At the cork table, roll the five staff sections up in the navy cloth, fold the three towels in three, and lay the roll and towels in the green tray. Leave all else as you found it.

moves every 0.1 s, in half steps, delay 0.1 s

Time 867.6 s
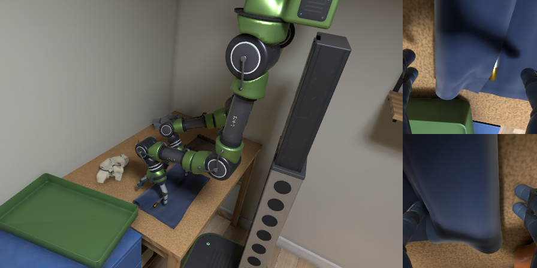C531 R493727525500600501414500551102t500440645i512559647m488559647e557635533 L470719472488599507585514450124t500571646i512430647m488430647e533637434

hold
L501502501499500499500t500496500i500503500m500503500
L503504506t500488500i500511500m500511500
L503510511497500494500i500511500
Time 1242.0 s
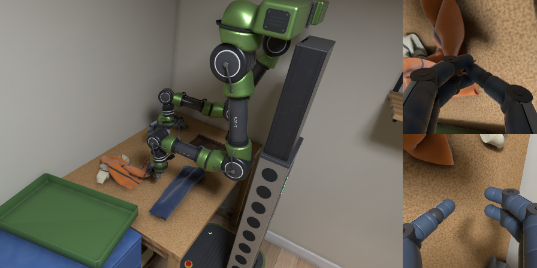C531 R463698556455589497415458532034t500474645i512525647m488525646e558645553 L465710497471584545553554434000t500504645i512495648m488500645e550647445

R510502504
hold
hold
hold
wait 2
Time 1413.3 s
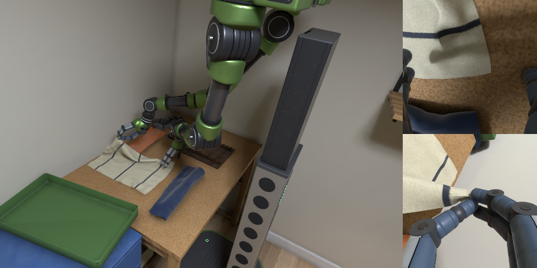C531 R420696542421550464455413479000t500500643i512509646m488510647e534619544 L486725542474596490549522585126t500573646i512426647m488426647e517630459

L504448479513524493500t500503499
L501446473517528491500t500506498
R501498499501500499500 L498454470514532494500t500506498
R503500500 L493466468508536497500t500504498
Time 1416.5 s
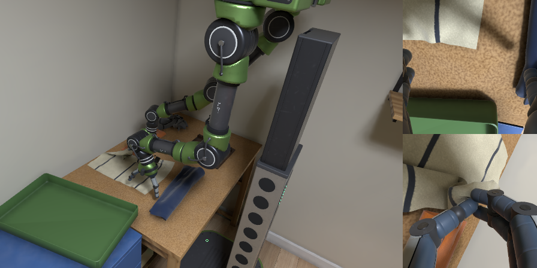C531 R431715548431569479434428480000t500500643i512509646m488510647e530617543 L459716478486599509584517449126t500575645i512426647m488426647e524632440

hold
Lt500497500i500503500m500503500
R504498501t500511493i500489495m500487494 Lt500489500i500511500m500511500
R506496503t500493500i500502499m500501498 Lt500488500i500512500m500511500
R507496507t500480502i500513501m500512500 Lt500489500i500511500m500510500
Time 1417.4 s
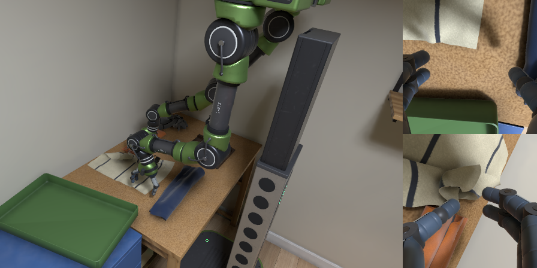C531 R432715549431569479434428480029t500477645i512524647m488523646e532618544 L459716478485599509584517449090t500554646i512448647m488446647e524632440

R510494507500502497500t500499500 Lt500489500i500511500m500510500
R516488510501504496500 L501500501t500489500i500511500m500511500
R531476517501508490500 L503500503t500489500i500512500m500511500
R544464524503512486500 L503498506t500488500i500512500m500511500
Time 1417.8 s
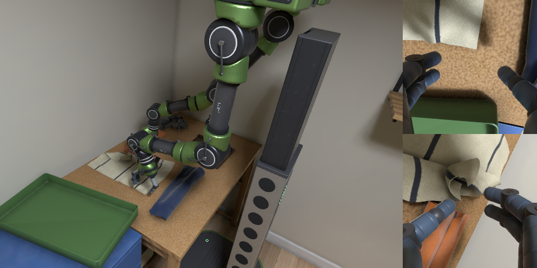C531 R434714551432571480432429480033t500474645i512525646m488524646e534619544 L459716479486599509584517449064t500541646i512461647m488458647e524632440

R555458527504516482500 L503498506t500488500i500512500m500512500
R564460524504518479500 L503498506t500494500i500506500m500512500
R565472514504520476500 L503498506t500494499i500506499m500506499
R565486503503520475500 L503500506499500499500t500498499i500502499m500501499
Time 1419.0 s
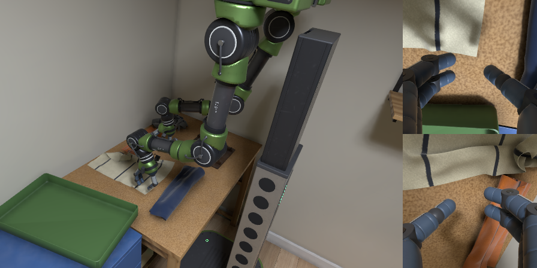C531 R467709551464593501407464506033t500474645i512525646m488524646e553628539 L460717482489599507585513449033t500525646i512475647m488475647e520632442

R562518474498520473500 L503506508497500494500
R558522473497518475500 L504508510497500494500
R554532471496518473500 L506512511496500493500
R549540470494518475500 L507516513496500493500
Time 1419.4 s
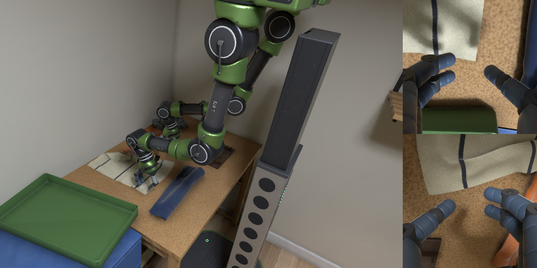C531 R479713546481598504404480519033t500474645i512525646m488524646e555628538 L460718483493600504585509448033t500526646i512475647m488475647e517632445

R542544469494516475500 L507520513496500493500
R537544472494514477500 L506518514497500494500
R525534477496510484500 L506516511
R518524484496508490500 L504510507500500497500
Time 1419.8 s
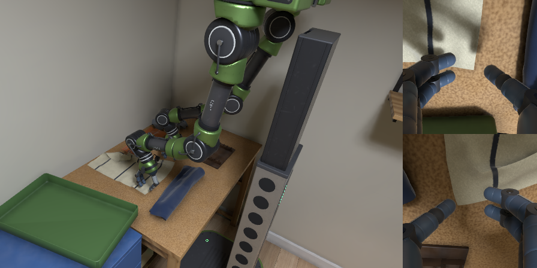C531 R485720541493600502404493527033t500474645i512525646m488524646e551627538 L461721485496600502585505448033t500526646i512475647m488475647e514631447

R510512490
hold
hold
hold
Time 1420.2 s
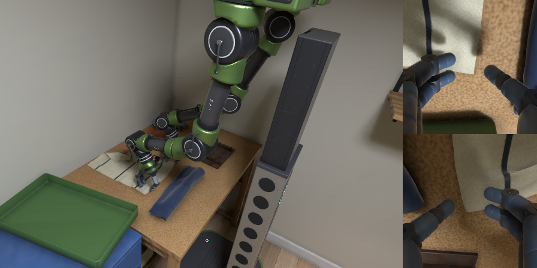C531 R486722540496600501404496529033t500474645i512525646m488524646e548626538 L462722486497600502585504448033t500526646i512475647m488475647e513631448

hold
R503502500 L501502501
R504508501501500499500 L501506501499500499500
R504516501 L501514501
R504522501500500497500 L503522500
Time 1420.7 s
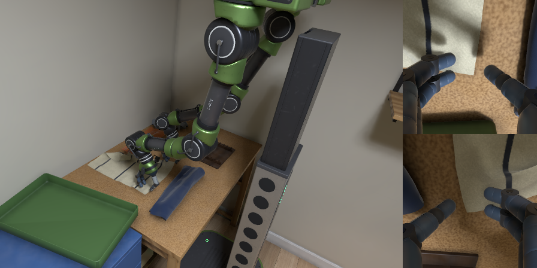C531 R487723540497600501404497529033t500474645i512525646m488524646e548626538 L462723486497600502585503448033t500526646i512475647m488475647e512631448

R506526500 L501526501499500499500
R504526501 L503526500
R506520500 L501522501
R504514501 L503516500
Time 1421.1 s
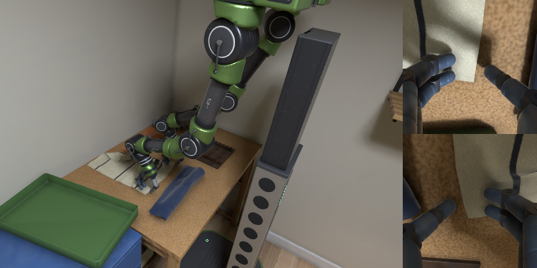C531 R487728540498600501404498529033t500474645i512525646m488524646e544624538 L462728486499600501586502448033t500526646i512475647m488475647e509630451

R503506500500500500500
hold
hold
hold
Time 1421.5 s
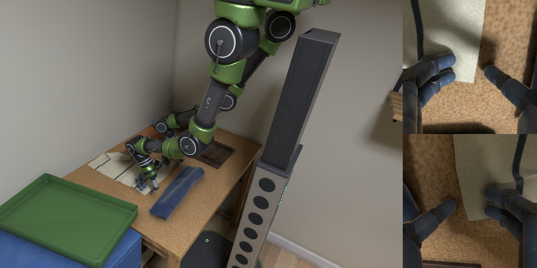C531 R487729540498600501404498529033t500475645i512525646m488525646e543624538 L462729486498600501586502448033t500526645i512475647m488476647e508630451

Rt500504500i500495500m500496500 Lt500495500i500506500m500506500
hold
Rm500496500 Li500506500
Rt500505500i500495500m500495500 Lt500494500i500506500m500506500
Rt500505500i500495500 Lt500494500i500506500m500506500
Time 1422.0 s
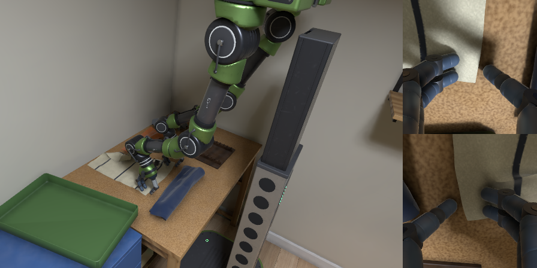C531 R488729540498600501404498529028t500476645i512520646m488522646e543624538 L462729486499600501586502448028t500524646i512480647m488480647e508630451

Rt500505500i500495500m500495500 Lt500494499i500507499m500506499
Rt500506500i500495500m500495500 Lt500493499i500507499m500506499
Rt500506500i500495500m500495500 Lt500493499i500507499m500506499
Rt500506499i500495500m500495500 Lm500505500
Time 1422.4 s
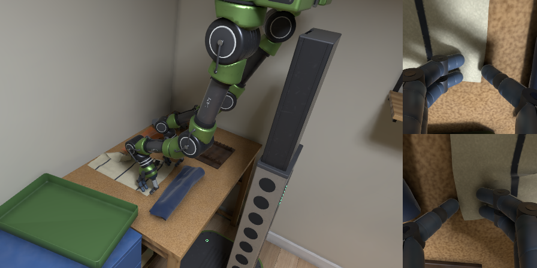C531 R488729540499600501404499529019t500479646i512514647m488516647e543624538 L462729486499600501585501448018t500522646i512487647m488487646e508630451

Rt500507499i500495500m500495500 Lt500494500i500505500m500504501
Rt500507499i500495500m500495500 Lt500494499i500505500m500504500
Rt500506500i500495500m500495500 Lt500493499i500505500m500505500
Rt500505500i500495500m500495500 Li500505500m500506500
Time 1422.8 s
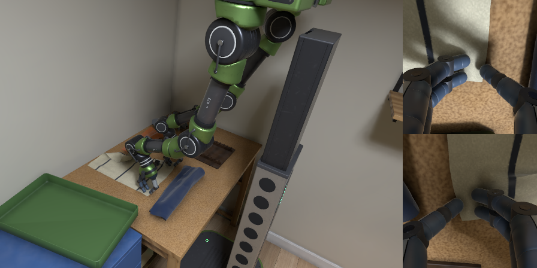C531 R487729540498600501404498529009t500485645i512510647m488512647e542624538 L462729486499600501585501448012t500521646i512492647m488491647e508630451

Rt500505500i500495500m500495500 Lt500493499i500505500m500505500
Rt500506500i500494500m500494500 L501504499t500494500i500505500m500506500
Rt500507499i500493499m500494499 Lt500493499m500501499
Rt500508499i500498499m500494500 Lt500492499m500501499
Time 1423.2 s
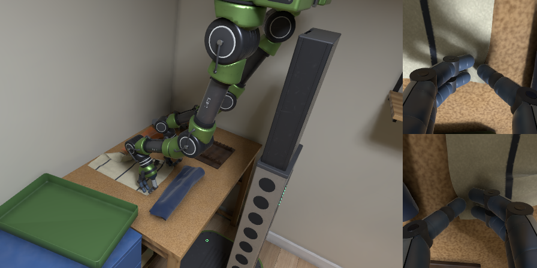C531 R487728540498600501404498529002t500487647i512507648m488507647e543624538 L462728487499600501585502448004t500517646i512497647m488494647e508630451

Rt500508499m500495500 Lt500492499
Rt500511495i500490496m500494497
Rt500519490i500482492m500488493 Lt500493499
Rt500525485i500477489m500483490 Lt500493499
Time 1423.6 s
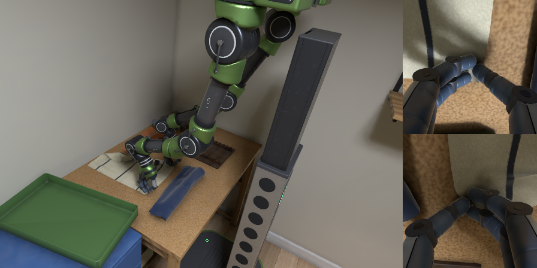C531 R488728540498600501404498529000t500492647i512506647m488501647e543624538 L462729486499600501586502448000t500512646i512499647m488495647e508630451

Lt500493499
Lt500493499
Lt500492499
Rt500520488 Lt500493497i500506498m500504499
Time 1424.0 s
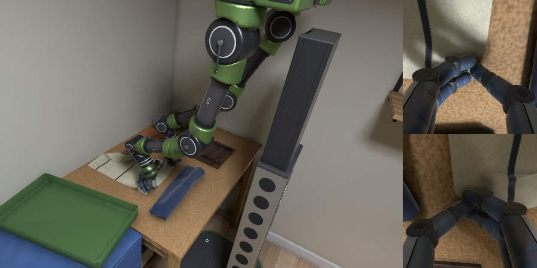C531 R488729540498600501404498529000t500496644i512499645m488498645e543624538 L462728486499600501586501448000t500508647i512498647m488495647e508630451

Lt500484491i500512494m500511495
Lt500477486i500519490m500517492
Lt500477486i500519489m500517491
Lm500515492
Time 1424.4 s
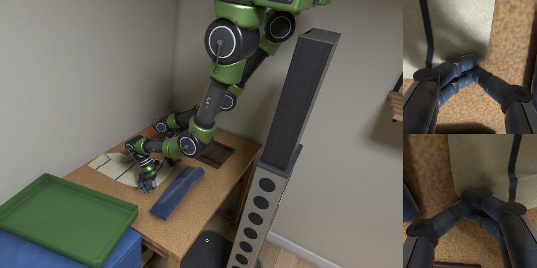C531 R487729540498600501404498529000t500496644i512499645m488498645e543624538 L461729487499600501586502448000t500504645i512500646m488499645e508630451

hold
Li500517491
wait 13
R503496500 L506498497
R503490500 L506492497
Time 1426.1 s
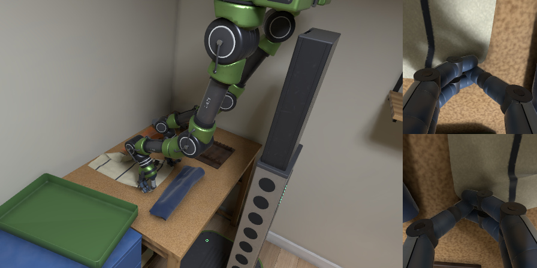C531 R487729540498600501404498529000t500496644i512499645m488498645e543624538 L461729487498600502586502448000t500503644i512501646m488500645e508630451

R503476500 L504478499
R500464500 L501466499t500480488
R501458499 L501458499
R503458500 L501458499
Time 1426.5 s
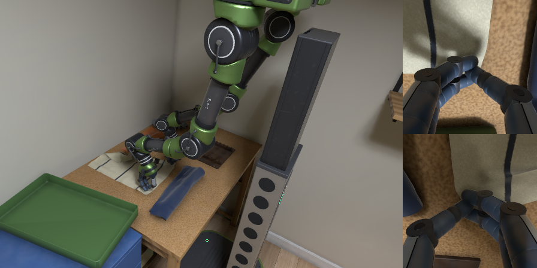C531 R487725540498600501404498529000t500496644i512499645m488498645e546625538 L462725486498600501585502448000t500503644i512501646m488500645e510631450

R501466499t500506497i500499498m500500499 L503466500501500501500
R503476500 L501474501503500506500t500500501i500497500m500498501
R500488500t500509496i500496497m500496498 Lt500500501
Rt500514493i500490495m500491496 Lt500500501i500497500m500498501
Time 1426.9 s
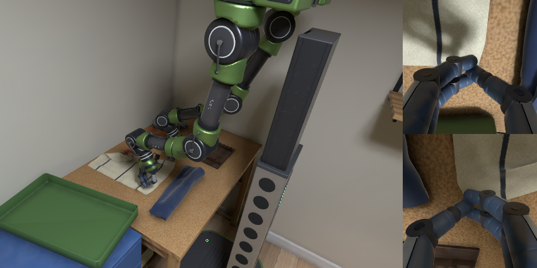C531 R488719540498600501404498529000t500496644i512502646m488501645e550627538 L462720486497600502585504448000t500504645i512499647m488498646e513631448

Rt500508496i500494497m500495498 L501498499t500500499
Rt500501500i500500499m500501500 Lt500501500i500499500m500499500
Rt500499501i500502501m500502501
Rt500499500 Lt500499500m500500499
R503498500 Li500501500m500501500
Rm500501500
Ri500499499
Rt500501499 Li500500499m500501500
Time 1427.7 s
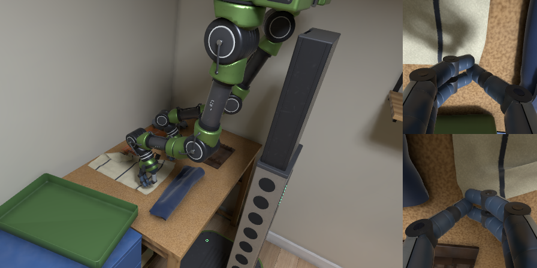C531 R487719540498600501404498529000t500495644i512503646m488502645e550627538 L462719486496600503585505448000t500505646i512497647m488497646e514631447

Lm500499500
Lm500499500
Lt500500499m500500499
Lt500500499m500501500
Lt500499499i500501500m500501500
Lt500497499i500502499m500502499
Lm500502499
Lt500498500i500501500
Lm500501500
Rt500500499 Lt500499499
Lt500500499i500500499m500501500
Li500500499m500501500
Lt500499500i500501500
Rt500501500 Lt500498499i500501500m500502499
Lm500501499
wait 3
R501500499 L503500500
R501502499t500496501i500505501m500506501 L503502500t500503500i500497500m500497500
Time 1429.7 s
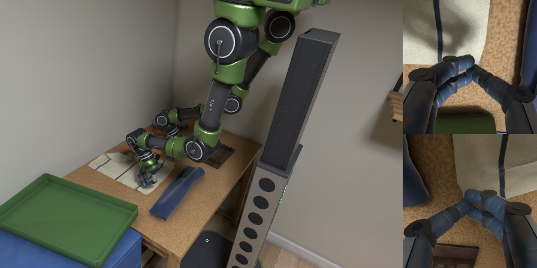C531 R488719540498600501404498529000t500495644i512503645m488503645e550627538 L462719486496600503585505448000t500504645i512497646m488497646e514631447

R501506499t500485502i500515502m500516502 L503506500t500514501i500486501m500486501
R500508500t500479501i500523501m500524501 L500510500t500519501i500478501m500478501
R500512500t500480500i500521500m500521500 L500512500t500521501i500479501m500479501
R500514500500500503500t500488500i500513500m500513500 L501514499t500513500i500487500m500487500
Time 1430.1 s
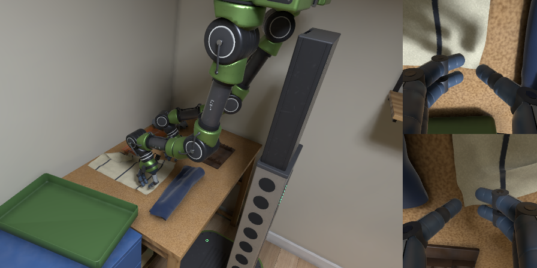C531 R487720540498600501404498529024t500479645i512519647m488520647e549627538 L462721486496600503585505448021t500519645i512482647m488482647e514631447

R501516499 L503514500
R501516499t500499500m500501500 L503516500
R501516499 L503516500
R501516499501500501500 L503516500
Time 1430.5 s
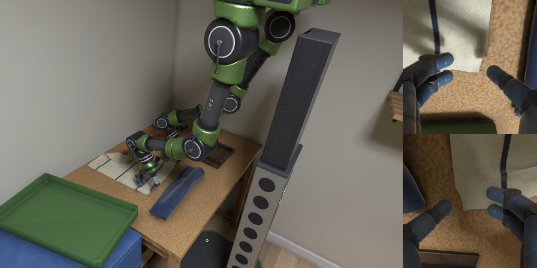C531 R487723540497600501404497529040t500471645i512527647m488528647e548626538 L462723486496600503585505448039t500529645i512473647m488473647e513631448

R501514499t500501500 L503516500
R500514500500500503500 L501514501
R500514500500500503500 L501514501
R500516500 L500514500
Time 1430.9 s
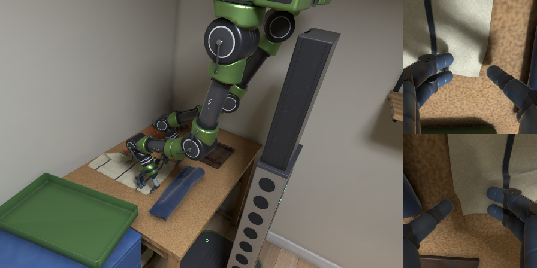C531 R487726540496600501405496529039t500472645i512528647m488528647e546626538 L462727487496600502585505448039t500529645i512473647m488473647e511631449

R501514499 L501514499
R501512499 L501512499
R501510499501500501500 L503510500
L503506500
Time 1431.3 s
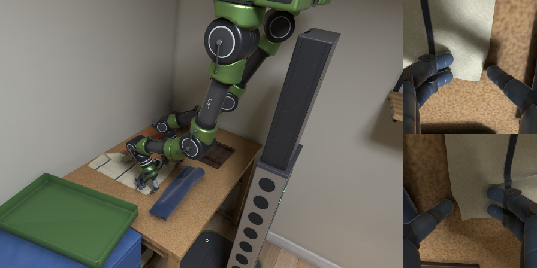C531 R487729540496600501405495529039t500472645i512528647m488528647e544625538 L462729487496600502585505448039t500529645i512473647m488473647e510631450

L503506500501500501500
hold
Rt500499501 Lt500501501
hold
hold
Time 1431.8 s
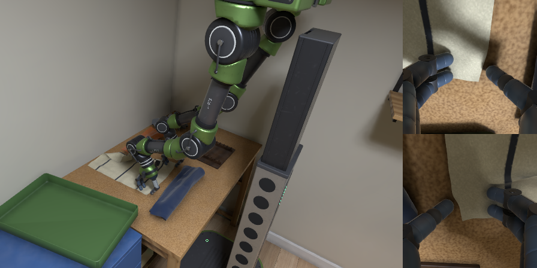C531 R487729540496600502404495529039t500472645i512528647m488528647e544625538 L462729486496600502585504448038t500528645i512473647m488473647e510630450

R500504500t500504501i500495500m500495500 Lt500496501i500506500m500505500
Rt500504500 L499506501
R497506500t500505500i500494500m500495500 Li500506500m500505500
R496506501t500505500i500494500m500495500 L496506504t500495500i500506500m500505500
R493506501500500503500i500494500m500495500 Li500506500m500505500
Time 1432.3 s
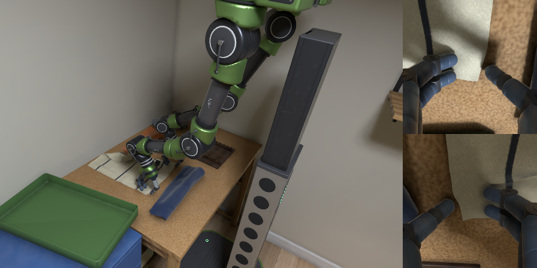C531 R487729540496600502404496529033t500473645i512523647m488524647e544624538 L462729486497600502585504448032t500527646i512478647m488477647e510630450

R493506501t500505500i500494500m500495500 L494508506i500506500m500505500
R493506501t500506500i500494500m500495500 Li500506500m500505500
R492506503i500494500m500495500 L492508506i500506500m500505500
Ri500494500m500495500 Lt500494500i500506500m500505500
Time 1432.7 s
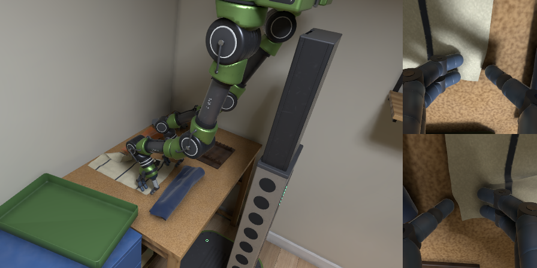C531 R487728540496600501404496529027t500472646i512515647m488517647e543624538 L462729486497600502585504448025t500527646i512486647m488483647e509630451

Rt500502499i500494500m500495500 L492508506t500499500i500506500m500505500
R492508503i500494500m500495500 L492508506i500506500m500505500
Ri500494500m500495500 L492508506i500506499m500505500
R492506503t500501500i500494500m500495500 Lt500498500i500507500m500505500
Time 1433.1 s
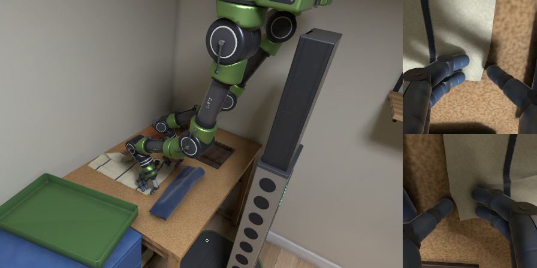C531 R486728540496600501404496529023t500471646i512509647m488512647e542624538 L461728487497600502585504448022t500530646i512492647m488488647e509630451

Rt500501500i500494500m500495500 L494508506t500499500i500506500m500506500
R493506501t500501500i500494500m500494500 Li500505500m500506500
Rt500501500m500494500 Lt500498499m500506499
Rt500501500i500497499m500494500 Lt500498499i500502499m500501499
